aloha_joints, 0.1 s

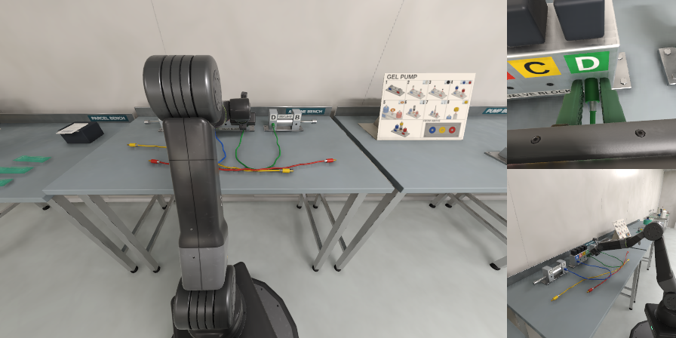R joints 26 31 76 -2 22 2, 645 -361 49, 70 -35 -63, -45 -89 0, 18. Torso joints 204. Base. Camera -92 -40 416, 69 -35 -63, -45 -89 0
[0.454, 0.539, 1.322, -0.030, 0.385, 0.042, 0.16, 0.204, 0.000, 0.000, 0.000]

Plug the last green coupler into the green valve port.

[0.454, 0.539, 1.319, -0.032, 0.393, 0.045, 0.29, 0.204, 0.000, 0.000, 0.000]
